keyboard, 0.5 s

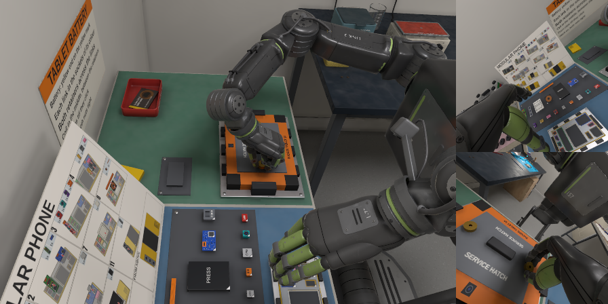R 131 668 599, 0 100 0, 100 0 5, 13, tips 15 32 124, 24 60 125, 6 59 125, -9 40 63, -21 39 56. L 158 463 243, 0 100 0, 100 0 3, 96, tips 15 12 123, 21 -106 124, 4 -106 125, -13 -107 122, -28 -104 102. Base. Camera 710, 5 73 69, 100 -7 0

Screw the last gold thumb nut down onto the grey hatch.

R> a1 e63 x12 thumb 1 6 -3 index 0 -4 -1 middle 0 -3 -1 ring 0 0 -4 little -1 1 -4
